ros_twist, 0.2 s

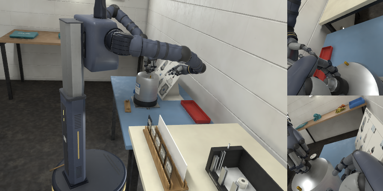R 553 -82 992, -73 46 -50, 54 84 0, 16, tips 15 25 124, 16 68 126, 6 44 74, -10 40 66, -21 39 60. L 456 38 990, 0 0 -100, -20 98 0, 34, tips 16 -22 124, 24 -69 126, 6 -71 125, -10 -42 56, -22 -42 51. Base. Camera -511 -1206 1502, 55 72 -42, 82 -56 10

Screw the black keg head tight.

right_twist: {linear: {x: 0.000, y: 0.000, z: 0.000}, angular: {x: 0.00, y: 0.00, z: 0.00}}
right_gripper: {position: 0.015}
right_thumb: {thumb_x: 0.000, thumb_y: 0.000, thumb_z: 0.000}
right_index: {index_x: 0.000, index_y: 0.000, index_z: 0.000}
right_middle: {middle_x: 0.000, middle_y: 0.000, middle_z: 0.000}
right_ring: {ring_x: 0.000, ring_y: 0.000, ring_z: 0.000}
right_little: {little_x: 0.000, little_y: 0.000, little_z: 0.000}
left_twist: {linear: {x: 0.002, y: 0.002, z: 0.000}, angular: {x: 0.02, y: -0.02, z: -1.08}}
left_gripper: {position: 0.019}
left_thumb: {thumb_x: 0.000, thumb_y: 0.000, thumb_z: 0.000}
left_index: {index_x: 0.000, index_y: 0.000, index_z: 0.000}
left_middle: {middle_x: 0.000, middle_y: 0.000, middle_z: 0.000}
left_ring: {ring_x: 0.000, ring_y: 0.000, ring_z: 0.000}
left_little: {little_x: 0.000, little_y: 0.000, little_z: 0.000}
cmd_vel: {linear: {x: 0.000, y: 0.000}, angular: {z: 0.00}}
